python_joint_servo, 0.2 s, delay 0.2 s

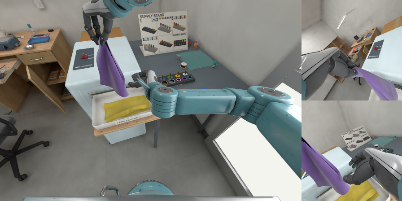R joints 76 19 -86 117 4 -80 151, 516 69 204, 44 77 -47, 87 -50 0, 37, tips 15 21 124, 21 73 126, 4 73 125. L joints 134 7 -117 80 84 -114 123, 548 173 353, 13 32 -94, -33 -88 -34, 0, tips 14 -38 125, 20 -50 125, 5 -48 125. Torso joints 307. Base. Head 0 50. Camera 145 0 518, 64 0 -77, 0 -100 0
right.servo_j([1.324, 0.339, -1.501, 2.049, 0.074, -1.394, 2.643])
right.gripper.move(0.037)
right.move_thumb(0.015, 0.021, 0.124)
right.move_index(0.021, 0.073, 0.126)
right.move_middle(0.004, 0.073, 0.125)
left.servo_j([2.332, 0.125, -2.044, 1.392, 1.469, -1.992, 2.146])
left.gripper.move(0.000)
left.move_thumb(0.014, -0.038, 0.125)
left.move_index(0.020, -0.050, 0.125)
left.move_middle(0.005, -0.048, 0.125)
torso.move(0.307)
base.move(0.000, 0.000, 0.000)
head.move(0.002, 0.879)

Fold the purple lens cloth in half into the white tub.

right.servo_j([1.191, 0.279, -1.484, 1.988, -0.109, -1.385, 2.673])
right.move_thumb(0.015, 0.021, 0.125)
left.servo_j([2.332, 0.125, -2.044, 1.392, 1.469, -1.992, 2.147])
left.move_thumb(0.017, -0.058, 0.118)
left.move_index(0.020, -0.037, 0.121)
left.move_middle(0.005, -0.043, 0.123)
head.move(0.000, 0.879)
